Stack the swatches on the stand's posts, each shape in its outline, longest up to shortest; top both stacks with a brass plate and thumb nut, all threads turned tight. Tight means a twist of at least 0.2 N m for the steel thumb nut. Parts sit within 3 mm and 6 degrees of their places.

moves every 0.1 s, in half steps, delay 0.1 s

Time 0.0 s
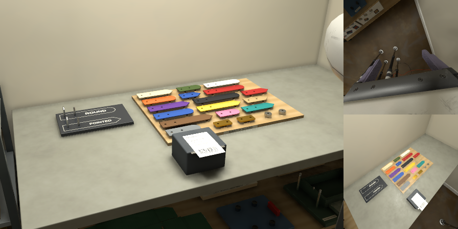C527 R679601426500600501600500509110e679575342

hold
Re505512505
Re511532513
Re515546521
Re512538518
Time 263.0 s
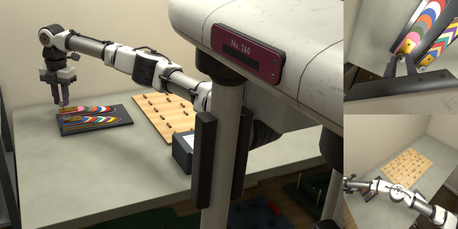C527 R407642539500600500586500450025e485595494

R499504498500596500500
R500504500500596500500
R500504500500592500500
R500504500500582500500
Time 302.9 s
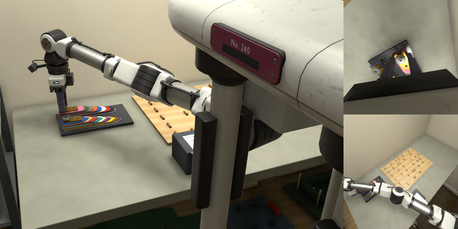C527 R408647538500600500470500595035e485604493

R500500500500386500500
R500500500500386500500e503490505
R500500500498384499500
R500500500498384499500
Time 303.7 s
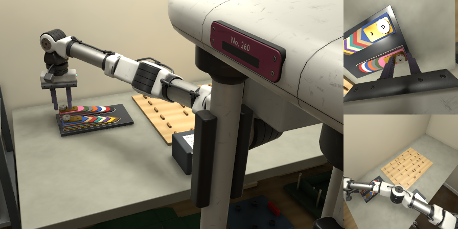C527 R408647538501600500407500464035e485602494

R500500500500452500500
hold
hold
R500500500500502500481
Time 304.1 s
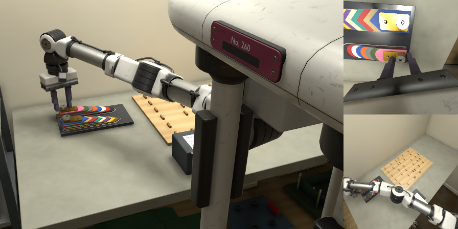C527 R408647538501600500421500439035e485602494

hold
hold
hold
R500500500
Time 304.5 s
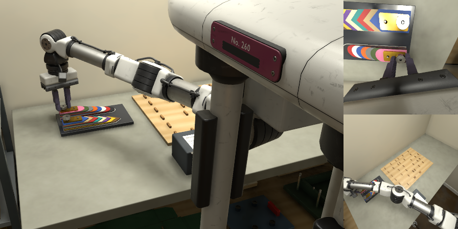C527 R408647538501600500420501439025e485602494

hold
R500500500499504502500
R500500500499528502500
R500500500500558500500
R498500499500586500500e496496499
R498500499500604500500
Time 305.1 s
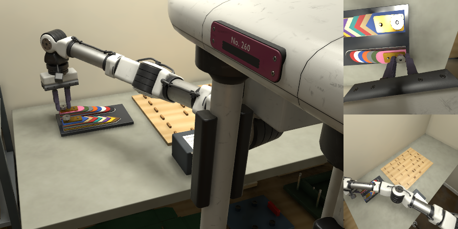C527 R408647538500600500407500464025e486602494

R500500500500612500500
R500498500500612500500
R498498499500612500500
R498498499500612500500
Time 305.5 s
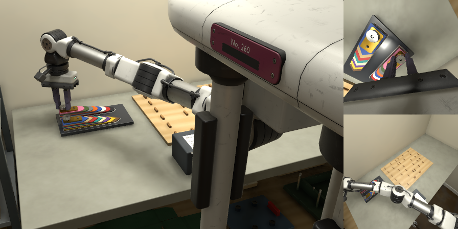C527 R409647538500600499409500540025e485604494

R498498499502612501500
R498498499502612499500e499498498
R498498499500614500500
R498498501500614500500
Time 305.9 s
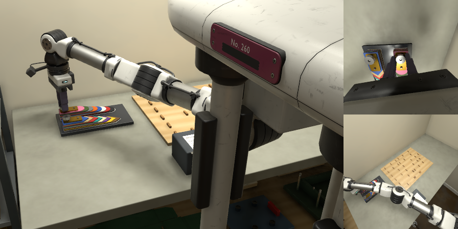C527 R409647538501600500466500594025e485604493

R498498501500612500500
R498498501502612501500
R498498501502614501500
R498498501502614501500
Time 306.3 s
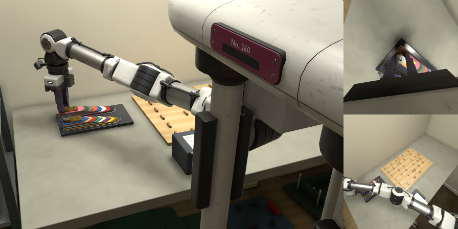C527 R409647538501600499544500590025e484605492

R498498501502614501500e502498501
R498498501502612501500
R498498501502612501500
R498498501502614501500
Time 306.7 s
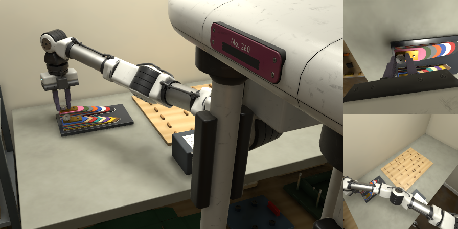C527 R409647538500600499595500530025e484606492

R498496501502614501500
R499496502502610501500
R499496502502596501500
R498496501502582501500
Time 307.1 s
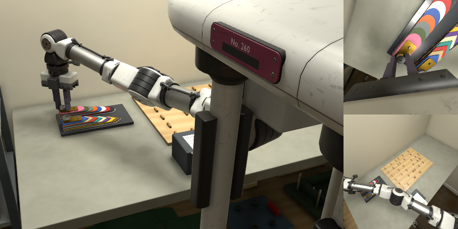C527 R409647538500600499588500453025e483608491

R498498499500564500500
R498498499500550500500
R498498501500538500500
R498498501502528501500
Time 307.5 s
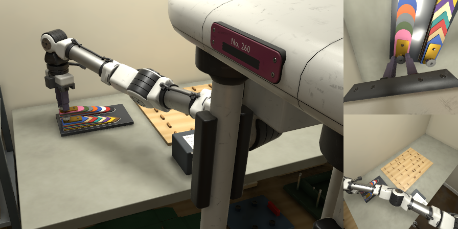C527 R409647538500600499561499421025e482608491

R498498501502516501500
hold
hold
R500500500500500500500
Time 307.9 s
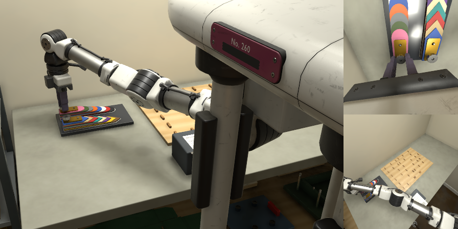C527 R409647538501600500553499415025e482608490

hold
hold
hold
R500500500500500500511
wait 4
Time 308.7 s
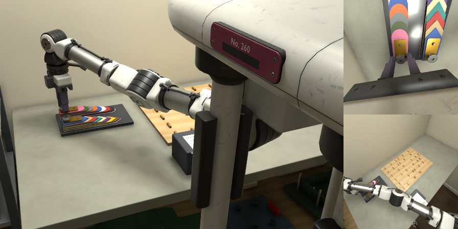C527 R409647538501600500553499415036e482608491

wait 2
R498492499
R498480501499502502524
R498458501
R500440500500500500500
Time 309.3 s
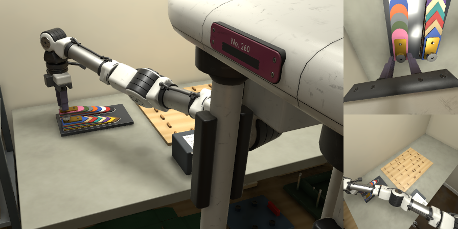C527 R408644538500600500553500415036e482605490

R502420492
R506412485
R511420476e515476513
R516434465e534480533
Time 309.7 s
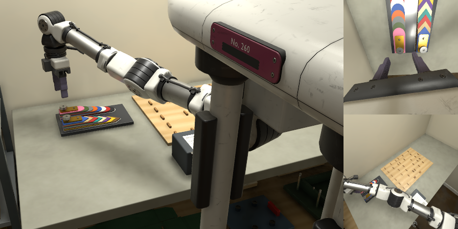C527 R409628536500600500553500415060e482598491

R518448457
R522456450
R523468446e554470538
R520478458e544472529
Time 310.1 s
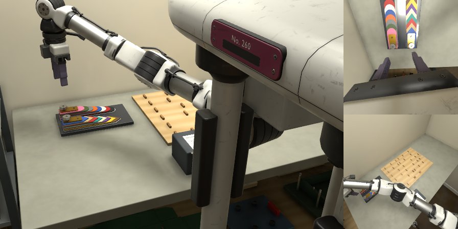C527 R413617527500600501553501415060e492594499

R512486472e521482514
R504494487
hold
R501500498
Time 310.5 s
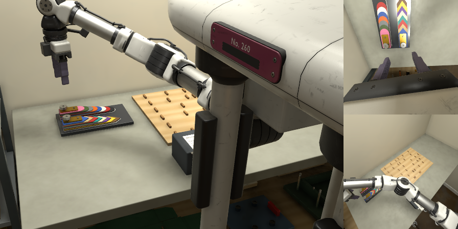C527 R415614522500600500553500415060e495592501

hold
hold
hold
hold
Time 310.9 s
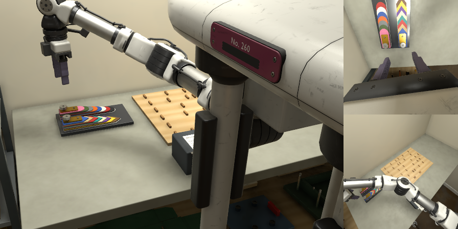C527 R415614522500600500553500415060e495592501

hold
hold
hold
hold
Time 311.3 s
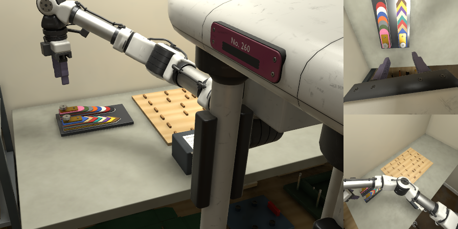C527 R415614522500600500553500415060e495592501

done
